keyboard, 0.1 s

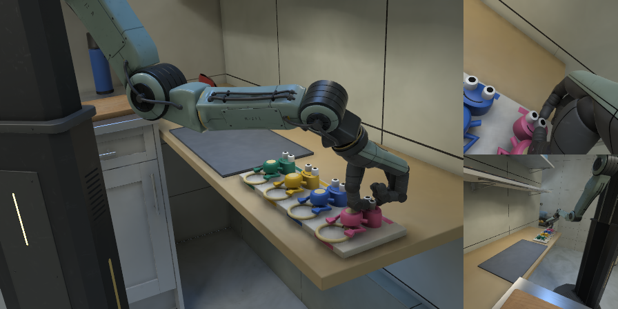R 244 443 800, -2 100 -1, 94 2 33, 5, tips 22 39 129, 24 73 131, 8 52 89, -14 48 80. Base. Camera 493, -3 36 93, 100 8 0

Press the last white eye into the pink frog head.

> x3 index 0 -1 0
